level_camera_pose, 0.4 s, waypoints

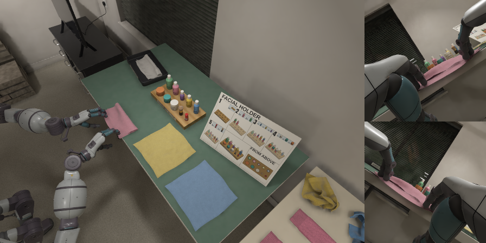R -415 1073 689, 50 68 54, 46 -73 51, 73, tips 21 10 153, 29 101 155, 6 106 154. L -515 1073 826, 65 68 34, -60 73 -31, 74, tips 21 -10 153, 29 -104 154, 5 -105 154. Base. Camera 1054, -1 80 60, 100 1 0
R396768422550568554546427551073t500500500i500500500m500500500 L371768457565568534440573469074t500500500i500500500m500500500 B500500500

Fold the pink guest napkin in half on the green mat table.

R396767422549569553547428551071i501504500m500490499 L371768456564569534438572468068t500499499i500503500m501507500
